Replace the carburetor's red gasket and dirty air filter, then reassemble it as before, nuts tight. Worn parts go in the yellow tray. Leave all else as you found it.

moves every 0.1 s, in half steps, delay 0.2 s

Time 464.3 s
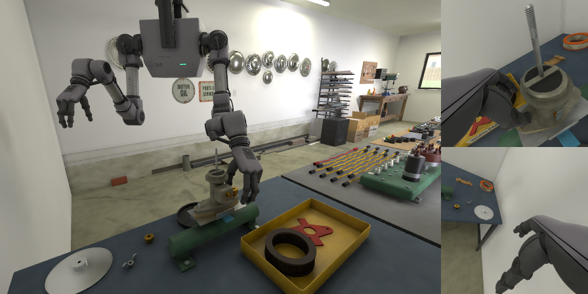C517 R366533449500600500490500401096t515488623i526606624m505606625r489540566l473538559e387541528 L513577388481598489450500586055t529486624i524416625m505416625r489460566l473463559e503535496

L469504491t492506500
L458500502t505506501
L468502523t508508502
L480506542t508513502
L500510546t506518501
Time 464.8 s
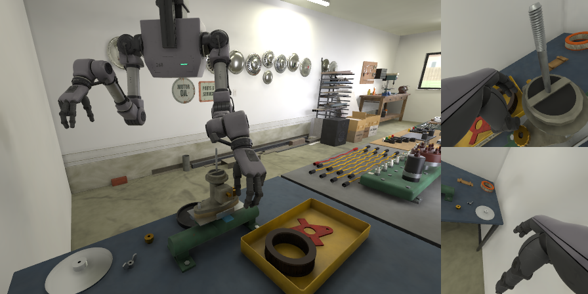C517 R367533449500600500490500400096t515488623i526606624m505606625r489540566l473538559e387541528 L513577384483598490451501587049t505480623i524416625m505416625r489460566l473463559e502533492

L526512540t502522501
L542510520t497519499
L543502492t495509499
L525498469t495503499
L504498459t496497500
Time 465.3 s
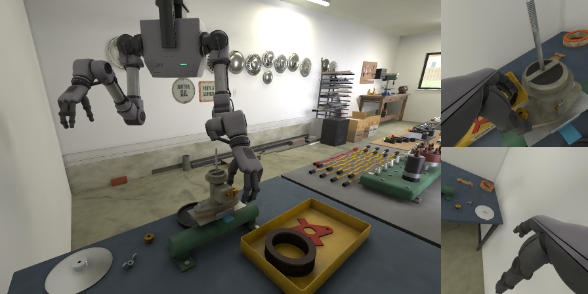C517 R367533450500600500490500400096t515488623i526606624m505606625r489540566l473538559e387541528 L515578391483598490451500587067t520498624i524416625m505416625r489460566l473463559e504536498

L482498464t499492501
L465496471t504488501
L466496479t510485502
L474498482t515482502
Lt518481502
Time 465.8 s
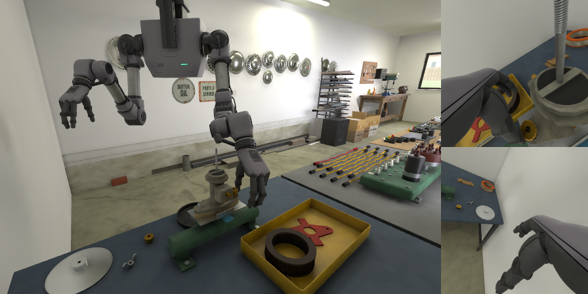C517 R368534450500600500490500400096t515488623i526606624m505606625r489540566l473538559e387541528 L516578385483598492452499588074t501505622i524416625m505416625r489460566l473463559e504533492

Lt521479502
Lt524478501
L477498488t526477500
L464496502t527477500
L461496514t527479500
